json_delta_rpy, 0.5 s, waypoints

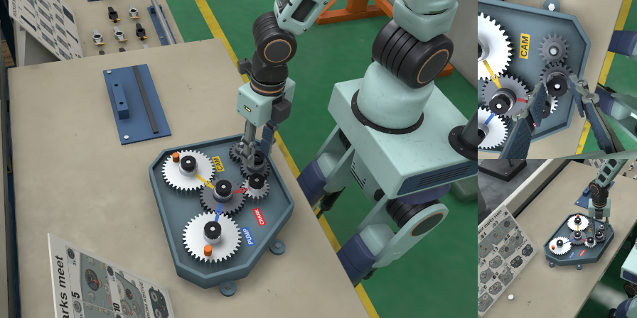R 299 -32 101, 0 0 -100, -91 -41 1, 40. Base. Camera 605 551 828, -27 -60 -75, -94 34 7

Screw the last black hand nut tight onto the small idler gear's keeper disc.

{"arm": {"rotation": {"roll": 0.0, "pitch": -0.1, "yaw": 0.0}, "grip": 0.13}}
